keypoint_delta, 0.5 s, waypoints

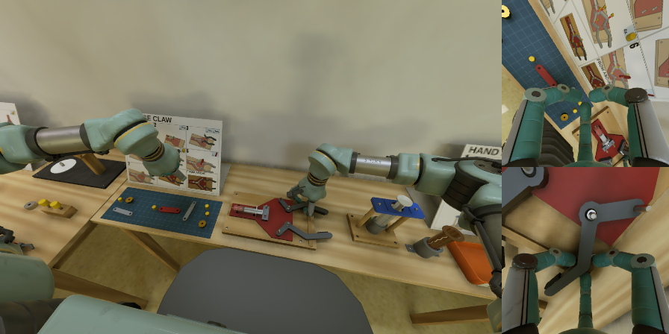R 204 556 352, -3 100 1, 10 -1 99, 28, tips 0 -24 133, 18 10 132, -18 11 132. L -251 408 386, -4 92 40, 15 -39 91, 12, tips 0 14 132, 12 -7 133, -12 -7 133. Base. Camera 578, 0 71 71, 100 0 0

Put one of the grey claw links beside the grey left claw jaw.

R505465499499502501502499509t500501499i501501500m499500500 L501508499511495514488509474t500512501i510494500m490494500 B500500500
